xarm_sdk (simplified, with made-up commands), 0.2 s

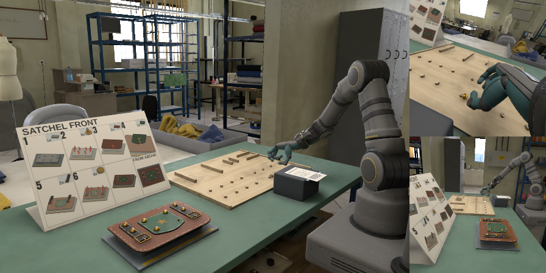R 465 -104 60, 7 57 -82, 99 2 10, 11, tips 14 22 90, 14 56 91, 5 36 62. Base. Camera -171 876 450, 70 -67 -24, -69 -72 -1
arm.set_servo_cartesian([464.9, -103.9, 59.5, 173.1, -34.3, 94.9])
arm.set_gripper_position(121)
arm.move_thumb(14.3, 22.4, 90.4)
arm.move_index(14.3, 56.4, 91.3)
arm.move_middle(5.5, 36.5, 62.1)
base.move(0.0, 0.0, 0.0)

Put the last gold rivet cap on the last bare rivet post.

arm.set_servo_cartesian([465.0, -111.7, 32.2, 173.2, -33.9, 94.8])
arm.set_gripper_position(123)
arm.move_thumb(14.3, 22.3, 90.4)
arm.move_index(14.0, 56.4, 91.2)
arm.move_middle(5.5, 36.0, 61.5)
